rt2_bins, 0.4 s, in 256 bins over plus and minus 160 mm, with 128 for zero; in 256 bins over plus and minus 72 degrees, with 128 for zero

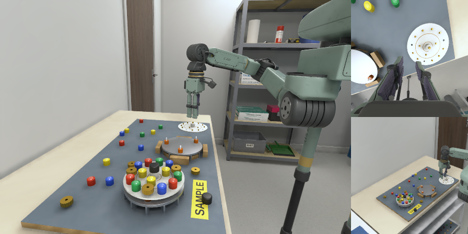R 565 -179 107, 0 1 -100, -38 -92 -1, 30. Base. Camera 542 596 315, 13 -95 -28, -99 -14 2

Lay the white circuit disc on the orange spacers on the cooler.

0 132 82 108 128 128 128 191 128 128 128
